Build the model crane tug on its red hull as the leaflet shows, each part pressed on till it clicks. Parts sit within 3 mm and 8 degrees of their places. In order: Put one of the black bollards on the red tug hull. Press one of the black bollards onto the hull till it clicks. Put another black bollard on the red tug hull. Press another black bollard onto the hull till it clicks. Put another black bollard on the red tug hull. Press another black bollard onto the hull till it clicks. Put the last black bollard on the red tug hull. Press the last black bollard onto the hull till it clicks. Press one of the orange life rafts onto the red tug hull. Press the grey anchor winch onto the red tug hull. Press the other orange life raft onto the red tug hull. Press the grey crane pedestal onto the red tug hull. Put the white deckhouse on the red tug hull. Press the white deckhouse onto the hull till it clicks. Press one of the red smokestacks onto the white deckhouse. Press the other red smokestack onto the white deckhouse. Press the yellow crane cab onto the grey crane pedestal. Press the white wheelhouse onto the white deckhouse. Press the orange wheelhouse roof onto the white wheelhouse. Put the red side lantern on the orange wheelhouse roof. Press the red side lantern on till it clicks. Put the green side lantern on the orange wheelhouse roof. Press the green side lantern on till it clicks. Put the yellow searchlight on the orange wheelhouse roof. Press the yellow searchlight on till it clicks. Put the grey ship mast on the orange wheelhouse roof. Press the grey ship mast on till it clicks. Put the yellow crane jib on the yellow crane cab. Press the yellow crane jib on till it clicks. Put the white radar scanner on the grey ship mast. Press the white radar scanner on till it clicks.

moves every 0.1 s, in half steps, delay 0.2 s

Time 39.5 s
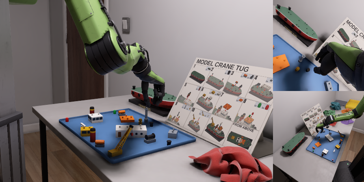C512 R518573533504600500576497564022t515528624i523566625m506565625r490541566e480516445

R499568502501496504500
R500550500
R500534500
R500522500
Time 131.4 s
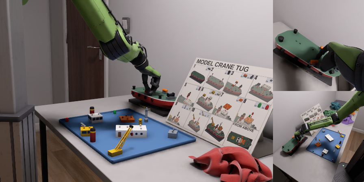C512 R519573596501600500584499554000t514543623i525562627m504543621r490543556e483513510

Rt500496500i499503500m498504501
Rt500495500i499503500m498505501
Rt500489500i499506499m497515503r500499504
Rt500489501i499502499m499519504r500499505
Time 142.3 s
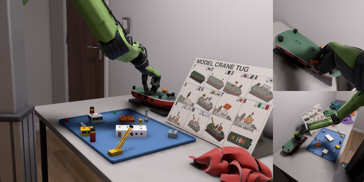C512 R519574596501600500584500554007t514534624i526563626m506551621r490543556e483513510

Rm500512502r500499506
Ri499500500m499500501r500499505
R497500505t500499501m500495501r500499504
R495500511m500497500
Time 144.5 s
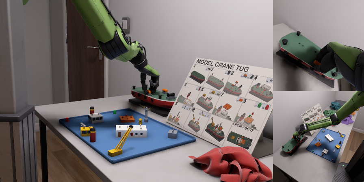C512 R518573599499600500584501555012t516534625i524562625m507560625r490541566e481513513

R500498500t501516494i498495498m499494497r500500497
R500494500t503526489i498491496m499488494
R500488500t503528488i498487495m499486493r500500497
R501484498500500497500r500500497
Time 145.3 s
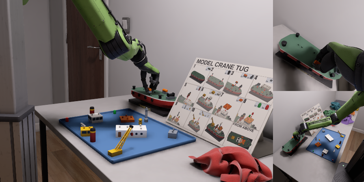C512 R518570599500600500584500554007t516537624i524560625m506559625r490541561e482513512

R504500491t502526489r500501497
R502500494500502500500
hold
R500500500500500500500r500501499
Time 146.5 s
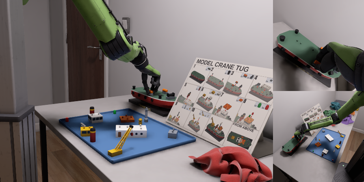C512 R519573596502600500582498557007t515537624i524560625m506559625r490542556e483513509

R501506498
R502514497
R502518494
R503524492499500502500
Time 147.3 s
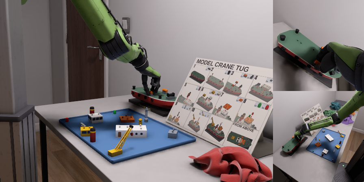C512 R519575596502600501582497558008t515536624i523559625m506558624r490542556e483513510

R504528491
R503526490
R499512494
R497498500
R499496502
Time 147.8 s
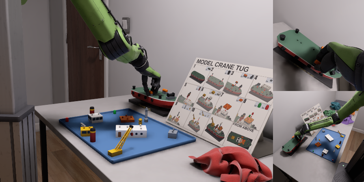C512 R519575596502600502582497558008t515536624i524559624m506558624r489543556e483513509

hold
hold
hold
Rt502521492i498491497m500490496
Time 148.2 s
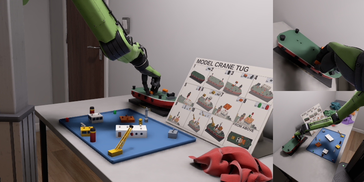C512 R519574596502600500582498557008t515536624i524560625m506558625r489543556e483513509

Rt501507498i499497499m500497499
R500502500500500500500t500499500i500501500m500501500
Rt500498500i501502500m499502500
Rt500497500i500503500m500503500
Rt500497500i500504500m500504500
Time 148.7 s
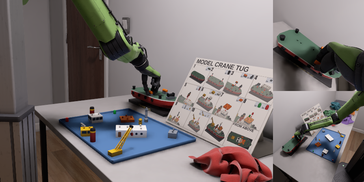C512 R519574596502600500582498557011t515534625i523561625m506560625r489543556e483513509

Rt500487499i500512500m500512500r500498504
Rt500487500m500512500r501497506
Rr501497507
Rr500499505
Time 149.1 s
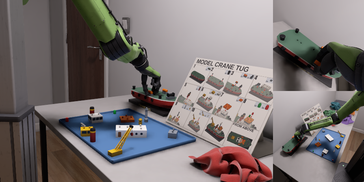C512 R519574596502600500582498557027t515527624i524569625m506568625r489542558e483513509

Rr500500504
hold
R497494500
R497472500500500497500r500500501
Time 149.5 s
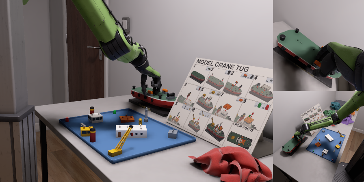C512 R519574596502600500582498557040t515519624i524574625m506574625r490540565e483513509

R500448497499502494500
R505426486500510493500
R510420468500518493500
R518442437503524492500
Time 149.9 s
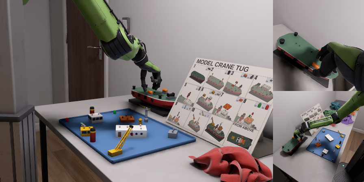C512 R519567595505600500583496556040t515519624i524574625m506574625r490540566e484513508

R526472408506528492500
R526494391507528493500
R523504389507526493500
R514514390505522496500
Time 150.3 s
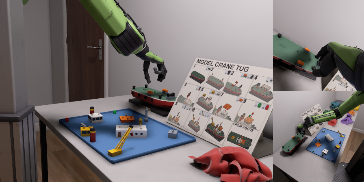C512 R524556581510599502591490541040t515519624i524574625m506574625r490540566e493508497

R506518391504520498500
R499522391503518500500
R496524392502518501500
R493528392500518503500
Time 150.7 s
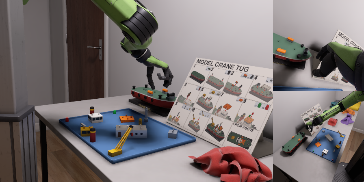C512 R527559558514599505596486526040t515519624i524574625m506574625r490540566e502497479

R492532394499518504500
R493540399498522506500
R494546408498524506500
R497550432498522506500
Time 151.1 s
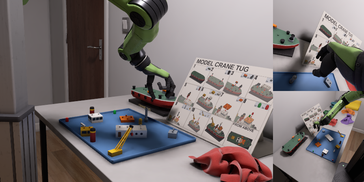C512 R526565535512599504598488513040t515519624i524574625m506574625r490540566e507486467

R496548460500518507500
R496534485
R498514496499504502500
hold
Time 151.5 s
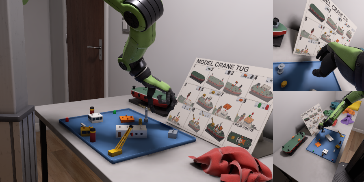C512 R525574523507600502600493498040t515519624i524574625m506574625r490540566e504487461

R498500499500500500500
hold
R500498500
hold
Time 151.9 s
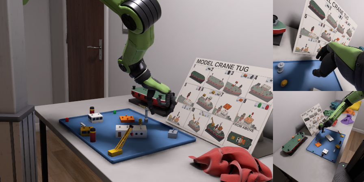C512 R525575523507600502600493498040t515519624i524574625m506574625r490540566e502489460

hold
hold
R499498502
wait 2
R500500500
hold
B502500495
B509500482
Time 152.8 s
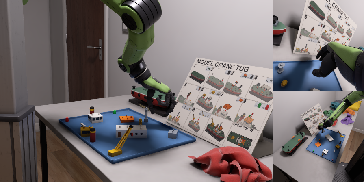C512 R525575523507600502600493498040t515519624i524574625m506574625r490540566e503488460

B518499464
R500502500 B525499452
R502502501 B528499449
B528499451
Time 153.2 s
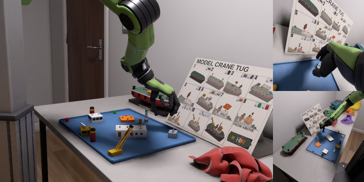C512 R529575516507600501599493489040t515519624i524574625m506574625r490540566e501488457

B525500457
B518500470
B508501487
R499498502
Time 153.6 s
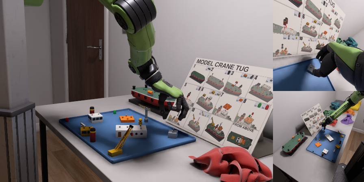C512 R535575507507600500596493474040t515519624i524574625m506574625r490540566e498488451

hold
hold
hold
hold
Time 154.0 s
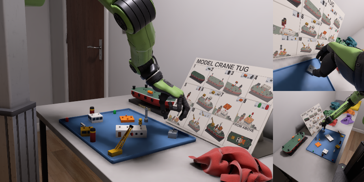C512 R535575507507600500596493474040t515519624i524574625m506574625r490540566e498488452

hold
hold
hold
hold
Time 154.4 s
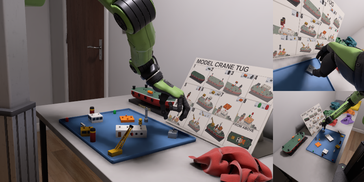C512 R536575506507600500596493473040t515519624i524574625m506574625r490540566e498488451

hold
R500526500500502504500 B500500500
R499550497499502508500
R499556497501502509500
R500548500502500507500
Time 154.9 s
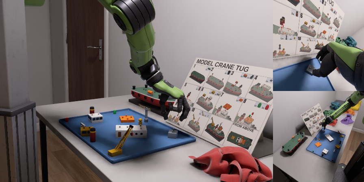C512 R535579506505600500596495472040t515519624i524574625m506574625r490540566e495493452

R502538501500500506500
R502526501
hold
R500502500
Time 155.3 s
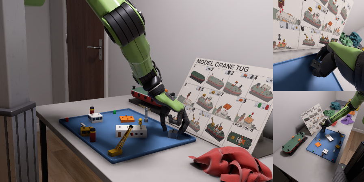C512 R535587506501600500596499472040t515519624i524574625m506574625r490540566e491498454

hold
hold
Rt500505500i500496500m500496500
hold
Rt500505500m500496500
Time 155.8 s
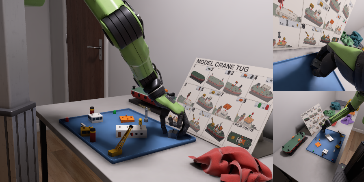C512 R535589506500600500596500472040t515519624i524574625m506574625r490540566e491499455

Rt500505500i500496500m500496500
Rt500504500m500496500
Rt500504500i500496500m500496500
Rt500506499i500499500m500498500
Rt501519494i499493498m500492497r500500498
Rt503531488i498487496m500487494r500500497
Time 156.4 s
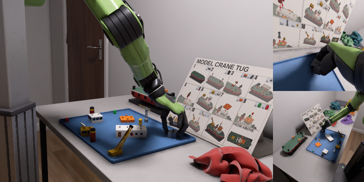C512 R536589506500600500596500472027t515526625i524568625m506568625r490540566e491499455

Rt504534486i498484495m499484493
R500490500i498482495m499482493r500500497
R498472499500500496500r500500497
R496448500501500492500
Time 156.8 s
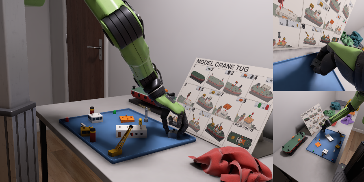C512 R536588506500600500596500472024t516529624i524568625m506568625r490540563e491498455

R496430500500498489500t503533486m500483493r500500497
R496420499501496487500
R496418499501496485500
R496426500502498488500r500501498
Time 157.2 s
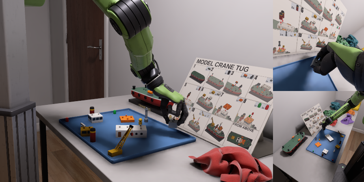C512 R535577506506600500596494473024t516529624i524567625m506567625r490540560e496492452

R496442500502498490500
R496464500500498494500
R498484499r500501498
R500496500
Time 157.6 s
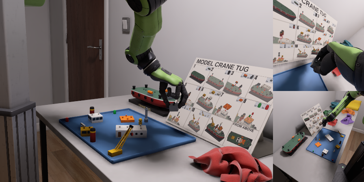C512 R535562506515599502596486475024t516529624i524567625m507567625r490541557e507475451

R500500500500500500500
hold
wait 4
B499500504
B496500515
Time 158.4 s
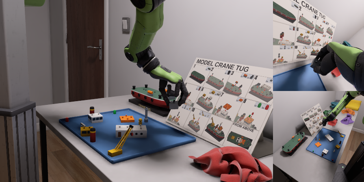C512 R535562506515599502596486475024t516529624i524567625m507567625r490542556e507475451

B492500531
R497500501 B488500546
B485499559
R499500502 B482499568
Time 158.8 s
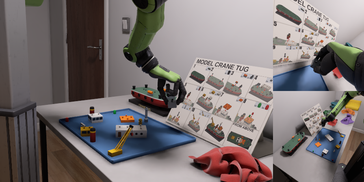C512 R533562512515599503597486481024t516529624i524567625m507567625r490542556e509475454

B481499573
R499500502 B481499572
B482499570
B483499563
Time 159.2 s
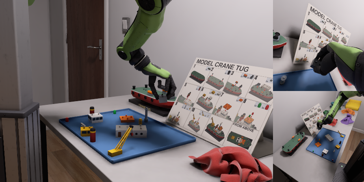C512 R526562531514599506599486500024t516529624i524567625m507567625r490542556e512475469

B486499552
B490500538
R501500499 B494500522
R501500499
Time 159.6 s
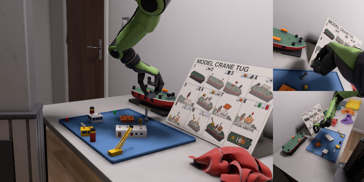C512 R516562546513599508598486517024t516529624i524567625m507567625r490542556e514476483

R500500497
hold
hold
R500500500
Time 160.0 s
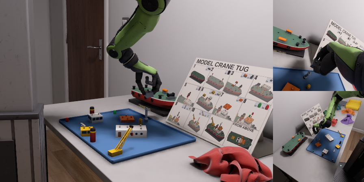C512 R515562547513599508597486519024t516529624i524567625m507567625r490542556e514475486

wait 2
R506498524500496497500
R512494551502494496500
R519494578500492494500
R522496594500492494500
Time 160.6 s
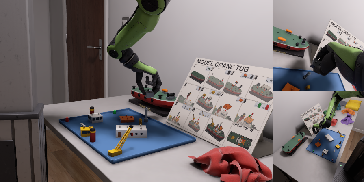C512 R515562549513599508597485520024t516529624i524567625m507567625r490542556e514476487

R526496604502492496500
R526494607502492496500
R522492608499492499500
R516490608497494500500
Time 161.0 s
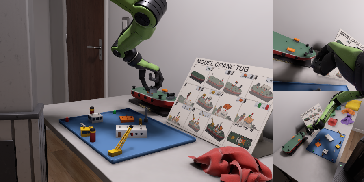C512 R520561570516598510595482526024t516529624i524567625m507567625r490542556e507490495

R510490611497492503500
R505490611496490504500
R495490609493488507500
R485490607491486508500t504533486i497483494r500501500
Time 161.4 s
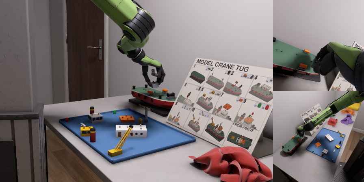C512 R523560590516598508594483531024t516529624i524567625m507567625r490542556e500499506

R477492604490482510500
R470494599490480510500
R470500580494480508500
R478504559497482506500
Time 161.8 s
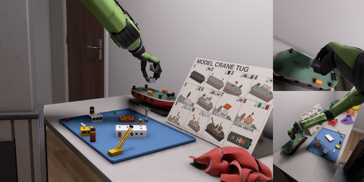C512 R520559612509600503591491541024t516529624i523567625m507567625r490543556e489505526

R489504529
R495500510
R500498500500500500500
hold
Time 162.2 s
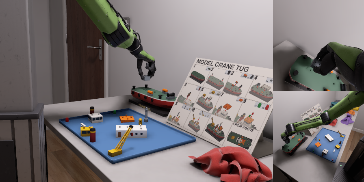C512 R515560625504600499586497551024t516529624i523567625m507567625r490543556e482504539

hold
R496526498501498501500
R493552498501496504500
R494556497500496506500
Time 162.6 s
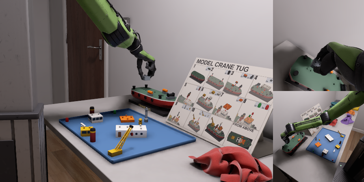C512 R515559625504600499586497551024t516529624i523567625m507567625r490543556e481504539

R499542501501498504500
R500528500
R499518499
R500508500
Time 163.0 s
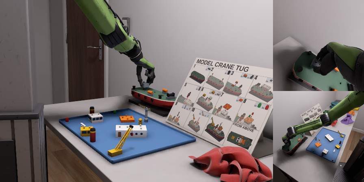C512 R514569625501600500585499553024t516529624i523567625m507567625r490543556e479505540

R500506500500500500500
Rt503532487m499483492
hold
Rt504535485i499481494m499481492
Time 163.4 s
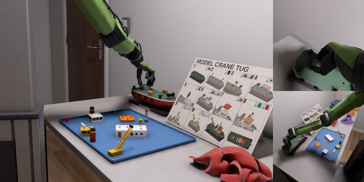C512 R514572625500600500584500554024t516529624i523568625m507567625r490543556e478505541

R500504497500500500500t504538483i498480493m499480491
R500512497t504538482
R500518494
R502522493499500501500
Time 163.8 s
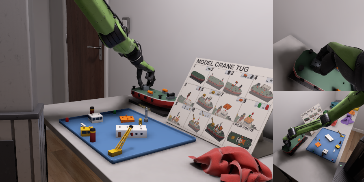C512 R514572625500600500584500554023t516528624i524567625m507567625r490543556e478505541

R503530492
R502534490
R502532490497500503500t504539481m499481492
R502530490
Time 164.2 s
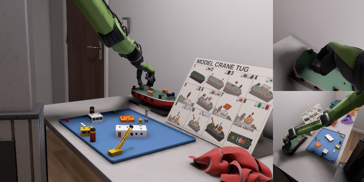C512 R514573625500600501584499554023t516528624i523567625m506567624r490543556e478505541

R500516494496500501500
R497502500494500500500
R499500501
hold
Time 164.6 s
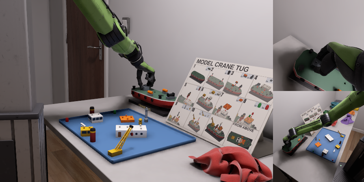C512 R514573625500600501584499554023t515529624i523567625m506567624r490543556e478505541

hold
hold
Rt502521493i499490497m499490496
Rt501500500i500499500m500499500
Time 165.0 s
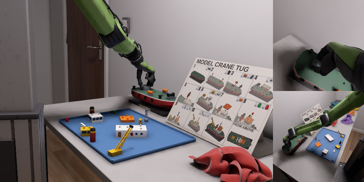C512 R514573625500600500584500554023t515528624i523567625m506567625r490543556e478505541

Rt500499500i500501500m500501500
Rt500498500i500503500m500502500
Rt500497500i500504500m500503500
Rt500491500i500508500m500508500r500499502
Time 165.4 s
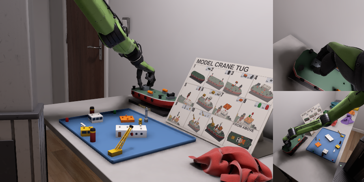C512 R514573625500600500584500554027t515526624i523569625m506569625r490543556e478505541

Rt500483500i500516500m500518500r500498506
R500498500t500483500i500516500r500497507
Ri500509500m500510500r500498506
Rr500499505
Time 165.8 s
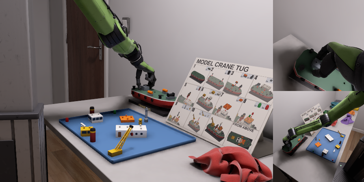C512 R514573625500600500584500554052t515515624i523581625m506581625r490541559e478505541

Rr500500503
hold
Ri501500500
hold
R500486500501502499500
